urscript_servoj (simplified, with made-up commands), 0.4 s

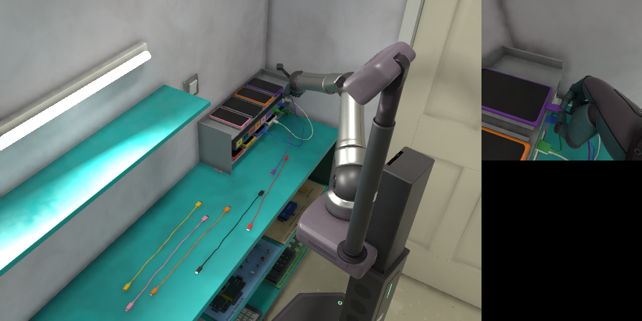R joints 52 61 33 61 107 -30 -80, 678 -450 985, 48 8 -87, 15 -99 0, 0, tips 17 37 106, 19 54 108, 6 44 68, -10 40 61, -21 39 55. Torso joints 722. Base. Camera -439 1069 2165, 52 -57 -64, -73 -68 1
servoj([0.9073, 1.0733, 0.5742, 1.0617, 1.8689, -0.5265, -1.3921])
rq_move(255)
set_thumb([0.017, 0.037, 0.106])
set_index([0.019, 0.054, 0.108])
set_middle([0.006, 0.044, 0.068])
set_ring([-0.010, 0.040, 0.061])
set_little([-0.021, 0.039, 0.055])
set_torso([0.722])
set_base([0.000, 0.000, 0.0000])

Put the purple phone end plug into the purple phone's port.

servoj([0.8776, 1.0926, 0.5809, 1.0217, 1.8727, -0.5505, -1.3987])
set_index([0.019, 0.052, 0.108])
set_middle([0.006, 0.044, 0.071])
set_ring([-0.010, 0.041, 0.064])
set_little([-0.021, 0.040, 0.058])
set_base([0.000, 0.000, -0.0008])
